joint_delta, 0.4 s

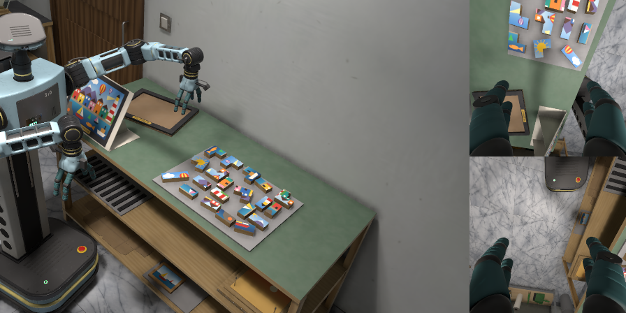R joints 113 48 -97 102 -73 97 144, 462 -191 290, 0 0 -100, 0 100 0, 112, tips 19 -66 131, 19 66 131, -19 66 131, -19 -66 131. L joints 122 59 -108 71 -78 105 -80, 508 432 330, 0 0 -100, 0 -100 0, 112, tips 19 66 131, 19 -66 131, -19 -66 131, -19 66 131. Torso joints 699. Base. Camera 1305 -998 1301, -28 75 -59, 88 45 15

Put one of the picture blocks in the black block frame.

R500501500500500500500500 L501501500501500500501500 B492532439
